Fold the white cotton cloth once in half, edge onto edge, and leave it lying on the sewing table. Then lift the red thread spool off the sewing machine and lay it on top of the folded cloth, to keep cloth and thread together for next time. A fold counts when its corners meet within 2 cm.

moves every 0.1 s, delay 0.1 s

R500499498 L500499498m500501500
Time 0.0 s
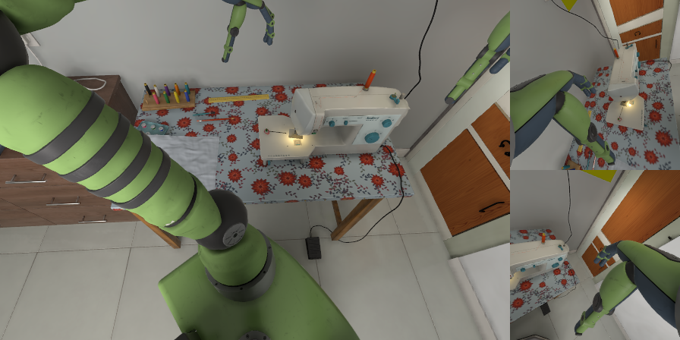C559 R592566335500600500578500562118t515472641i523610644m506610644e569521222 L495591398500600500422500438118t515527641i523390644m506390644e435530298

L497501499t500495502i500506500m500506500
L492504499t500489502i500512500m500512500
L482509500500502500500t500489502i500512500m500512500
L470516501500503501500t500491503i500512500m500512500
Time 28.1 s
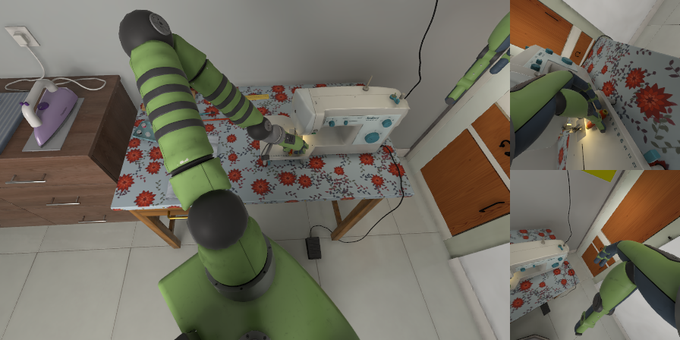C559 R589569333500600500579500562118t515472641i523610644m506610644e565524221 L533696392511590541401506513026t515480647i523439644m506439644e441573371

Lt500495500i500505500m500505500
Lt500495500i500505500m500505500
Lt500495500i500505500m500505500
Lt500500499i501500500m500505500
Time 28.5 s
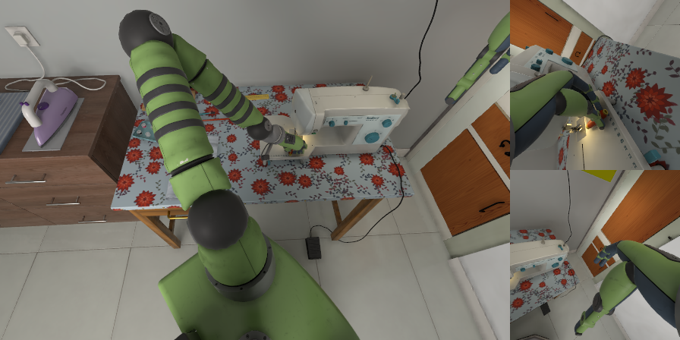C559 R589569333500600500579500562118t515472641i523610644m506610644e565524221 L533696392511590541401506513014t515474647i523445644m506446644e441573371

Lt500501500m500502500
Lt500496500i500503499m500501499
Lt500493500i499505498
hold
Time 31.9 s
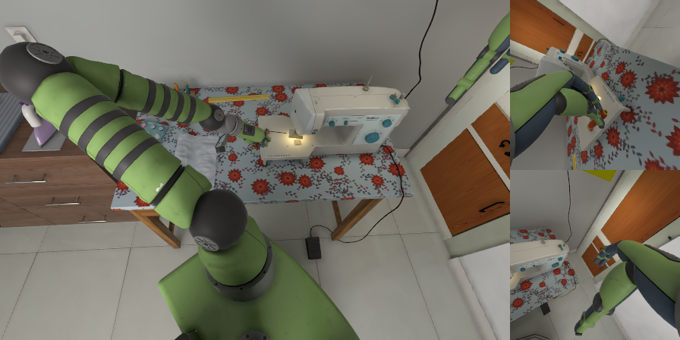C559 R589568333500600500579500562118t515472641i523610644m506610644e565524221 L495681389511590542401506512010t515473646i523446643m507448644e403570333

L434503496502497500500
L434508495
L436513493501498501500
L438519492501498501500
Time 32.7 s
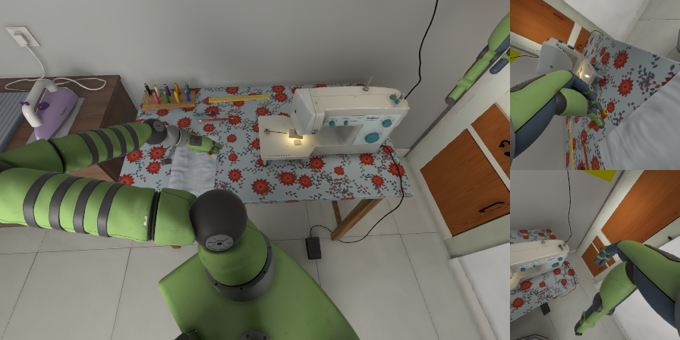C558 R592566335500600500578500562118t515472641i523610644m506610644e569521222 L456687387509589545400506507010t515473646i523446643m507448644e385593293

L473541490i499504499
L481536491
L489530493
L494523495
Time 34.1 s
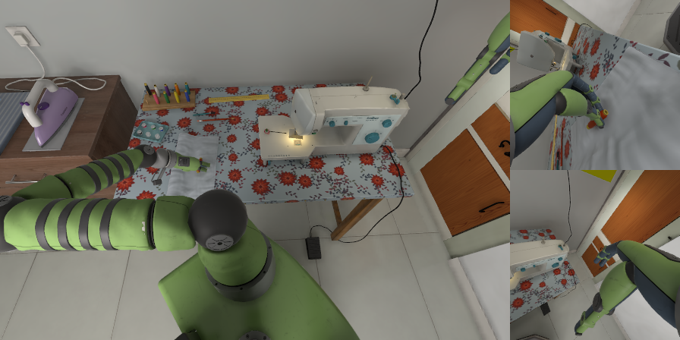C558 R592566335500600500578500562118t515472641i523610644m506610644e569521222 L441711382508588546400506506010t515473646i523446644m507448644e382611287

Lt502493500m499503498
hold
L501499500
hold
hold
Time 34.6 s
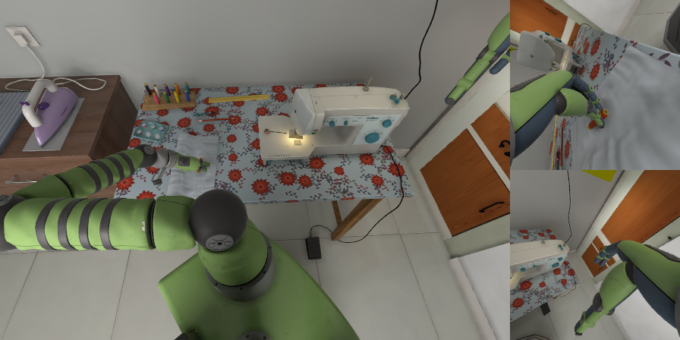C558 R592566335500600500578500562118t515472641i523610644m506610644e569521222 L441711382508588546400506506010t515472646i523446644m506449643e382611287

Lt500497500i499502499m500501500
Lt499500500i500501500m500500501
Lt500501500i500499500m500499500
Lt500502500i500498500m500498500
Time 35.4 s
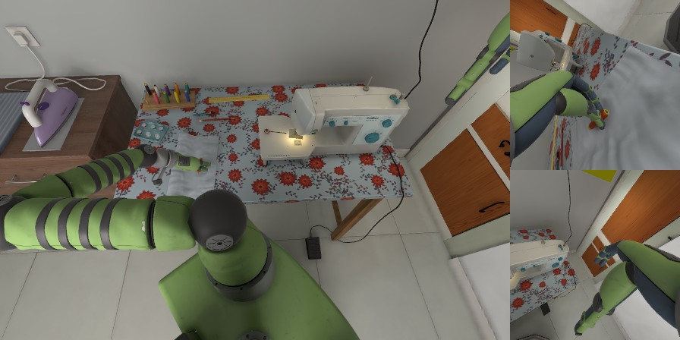C558 R592566335500600500578500562118t515472641i523610644m506610644e569521222 L441711383508588546400506506015t515475646i523443644m506445643e382611287

hold
Lt500501500
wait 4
L500498499
L500496499
L501490499
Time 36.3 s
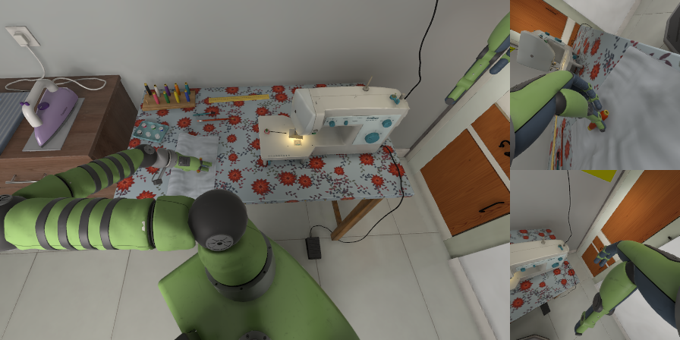C558 R592566335500600500578500562118t515472641i523610644m506610644e569521222 L441711382508588546400506506026t515479647i523438644m506439643e382611287

L501484498
L502474496t500506500i500495500m500494500
L504464493t500512499i500489499m500489500
L506454488t500512499i500489500m500489500
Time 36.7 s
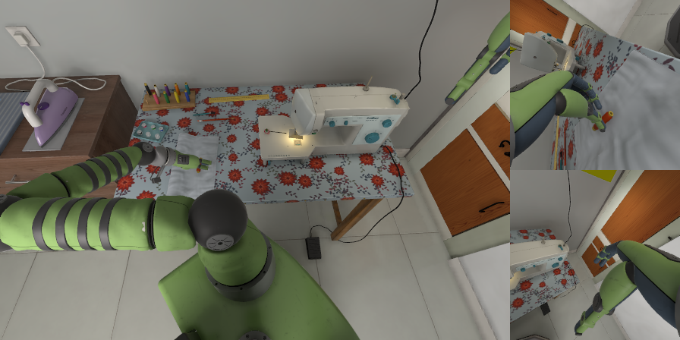C558 R592566335500600500578500562118t515472641i523610644m506610644e569521222 L441706382508588546400506506028t515480647i523437644m506438643e383608286

L507446484
L508444482
L508447483
L507456486
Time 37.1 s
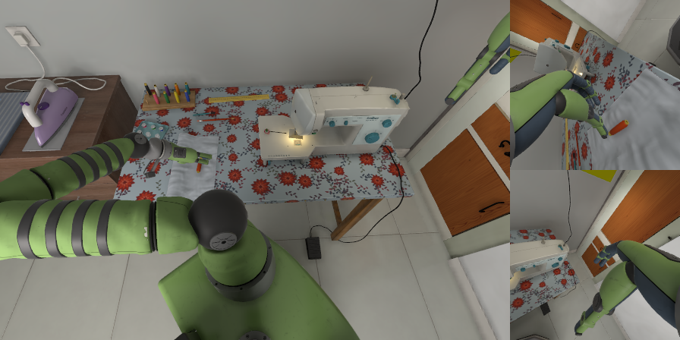C558 R592566335500600500578500562118t515472641i523610644m506610644e569521222 L443692378508588546400506506049t515490646i523427644m506427644e386595278

L505468490
L503481494
L502491497
hold
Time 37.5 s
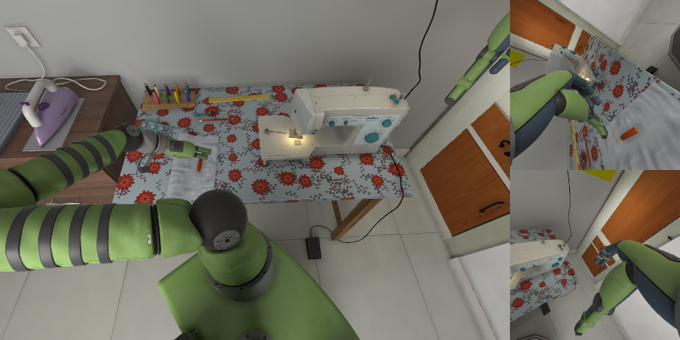C558 R592566335500600500578500562118t515472641i523610644m506610644e569522222 L445677374508588546400506506049t515491646i523427644m506427644e389588271

hold
L501499499
hold
hold
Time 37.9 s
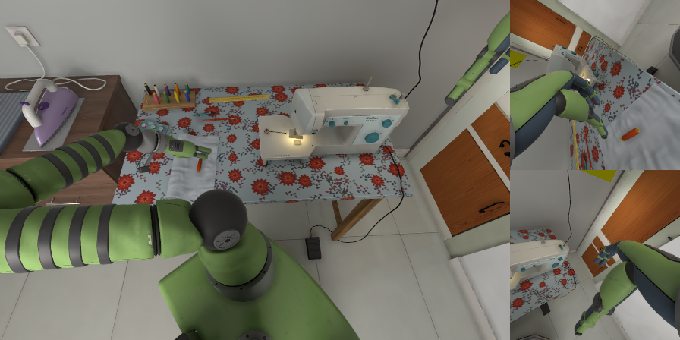C558 R592566335500600500578500562118t515472641i523610644m506610644e569521222 L445676373508588546400506506049t515491646i523427644m506427644e389587271

hold
hold
hold
hold
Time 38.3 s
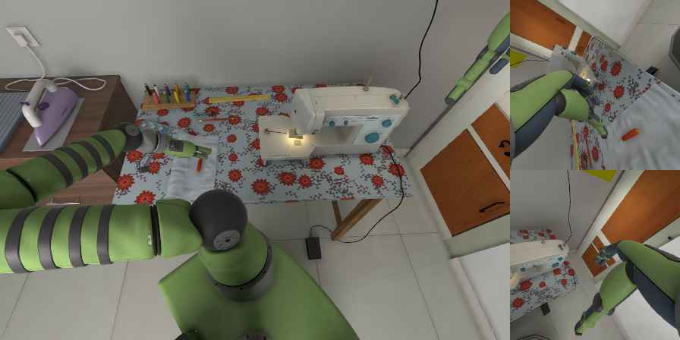C558 R592566335500600500578500562118t515472641i523610644m506610644e569521222 L445676373508588546400506506049t515491646i523427644m506427644e389588271

done
